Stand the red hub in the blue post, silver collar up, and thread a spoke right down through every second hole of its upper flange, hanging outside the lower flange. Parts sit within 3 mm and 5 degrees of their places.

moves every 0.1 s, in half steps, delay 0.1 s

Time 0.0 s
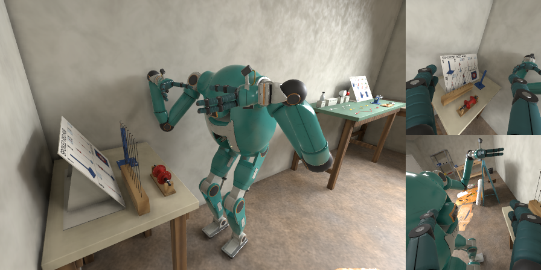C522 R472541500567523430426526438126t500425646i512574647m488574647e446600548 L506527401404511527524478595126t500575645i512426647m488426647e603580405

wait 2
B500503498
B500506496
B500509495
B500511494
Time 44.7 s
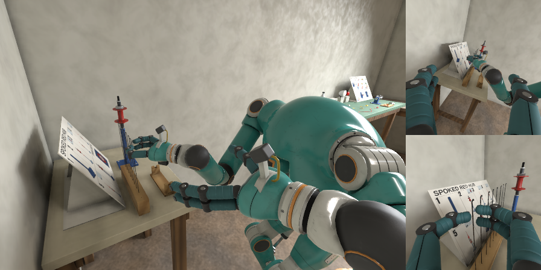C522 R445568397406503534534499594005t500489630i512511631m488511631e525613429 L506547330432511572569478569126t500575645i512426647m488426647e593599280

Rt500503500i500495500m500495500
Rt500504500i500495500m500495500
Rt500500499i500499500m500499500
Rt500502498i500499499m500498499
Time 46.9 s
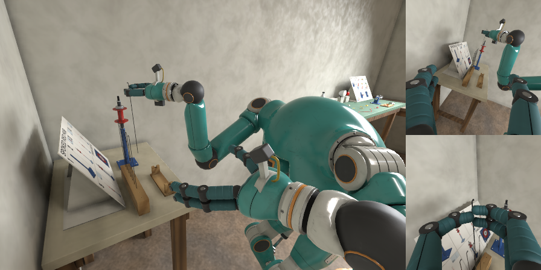C522 R439526422406505532533501595000t500492629i512505630m488505630e506591427 L506547330432511572569478569126t500575645i512426647m488426647e593599280

R458442580496498498500e461448528
R460444580498498498500e462448532
R460444580498498498500e464444534
R458442580498500498500e466440536
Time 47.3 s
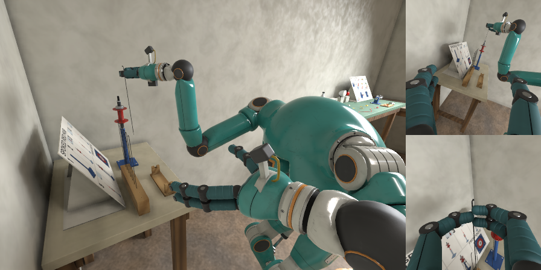C522 R430513439405508531531502595000t500492629i512505630m488505630e498581434 L506547330432511572569478569126t500575645i512426647m488426647e593599280

R458444578498498496500
R458446578
R460448576498498498500
R461460566
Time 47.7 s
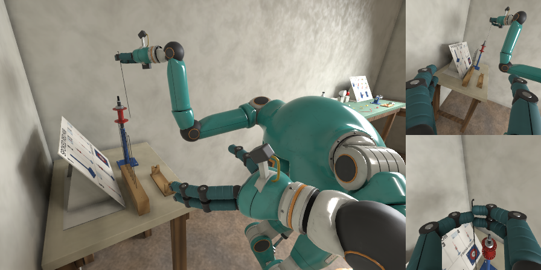C522 R420501456405510530530502595000t500492629i512505630m488505630e491567441 L506547330432511572569478569126t500575645i512426647m488426647e593599280

R463474552498500498500
R462486542
R460494536498498500500
R465498530
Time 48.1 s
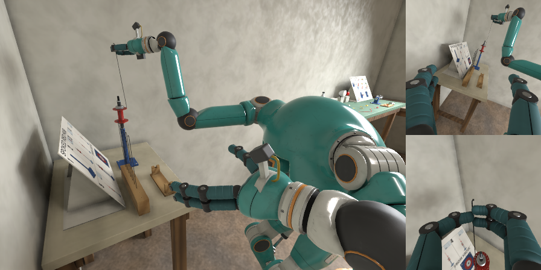C522 R412495468405512530530503595000t500492629i512505630m488505630e488558448 L506547330432511572569478569126t500575645i512426647m488426647e593599280

R473500523
R481502513500500500500
hold
hold
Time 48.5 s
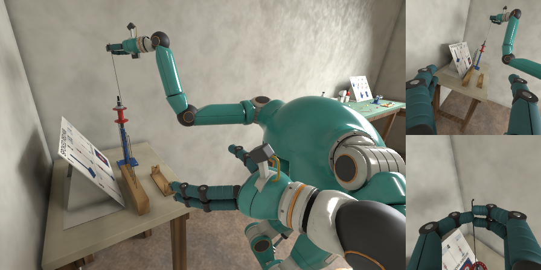C522 R405495473405513529530504595000t500492629i512505630m488505630e487556451 L506547330432511572569478569126t500575645i512426647m488426647e593599280

hold
R502502498
R504504498
R504508498
